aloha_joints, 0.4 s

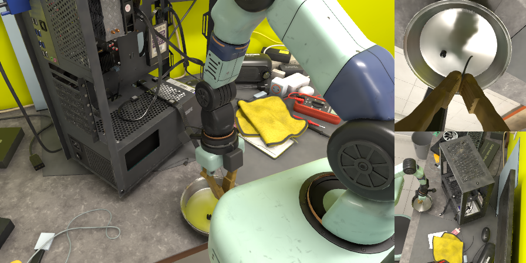R joints -15 49 120 0 24 1, 258 54 77, -21 -6 -98, 26 -97 1, 0. Torso joints 757. Camera -61 265 564, 69 -32 -65, -39 -92 3
[-0.267, 0.848, 2.092, -0.009, 0.420, 0.014, 0.00, 0.757]

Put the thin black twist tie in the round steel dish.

[-0.261, 0.963, 2.044, 0.008, 0.350, -0.009, 0.26, 0.757]
